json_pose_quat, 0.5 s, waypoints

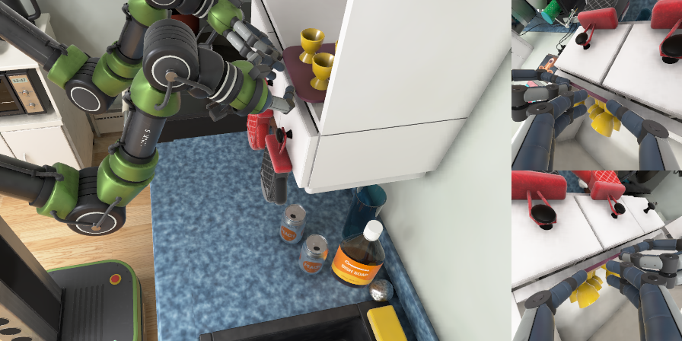R 712 -144 558, 69 59 -42, -45 80 40, 26, tips 0 -22 145, 12 21 147, -12 21 147. L 714 -64 555, 69 -59 -42, 45 80 -40, 26, tips 0 22 145, 12 -21 147, -12 -21 146. Camera 532 -691 1001, 16 61 -77, 98 -21 4
{"right": {"position": [0.712, -0.144, 0.558], "rotation": [0.448, -0.108, 0.837, 0.296], "gripper": 0.026, "thumb": [0.000, -0.022, 0.145], "index": [0.012, 0.021, 0.147], "middle": [-0.012, 0.021, 0.147]}, "left": {"position": [0.714, -0.064, 0.555], "rotation": [0.449, 0.108, 0.836, -0.296], "gripper": 0.026, "thumb": [0.000, 0.022, 0.145], "index": [0.012, -0.021, 0.147], "middle": [-0.012, -0.021, 0.146]}}

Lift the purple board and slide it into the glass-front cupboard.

{"right": {"position": [0.771, -0.140, 0.559], "rotation": [0.447, -0.111, 0.838, 0.291], "gripper": 0.027, "thumb": [0.000, -0.023, 0.146], "index": [0.012, 0.022, 0.147]}, "left": {"position": [0.773, -0.059, 0.557], "rotation": [0.449, 0.110, 0.837, -0.292], "thumb": [0.000, 0.023, 0.146], "middle": [-0.012, -0.020, 0.146]}}
